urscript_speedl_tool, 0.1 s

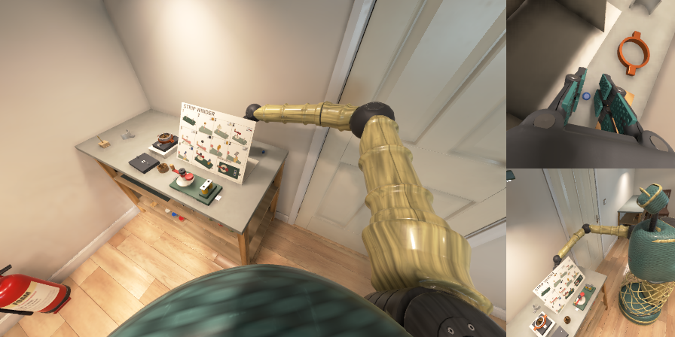R -123 582 795, -56 82 11, 19 0 98, 25. Base. Camera 635, 0 71 70, 100 0 0

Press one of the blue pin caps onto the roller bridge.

speedl(in_tool([-0.038, 0.002, 0.052, 0.00, 0.00, 0.00]), a=5)
rq_move(197)
set_base([0.000, 0.000, 0.00])
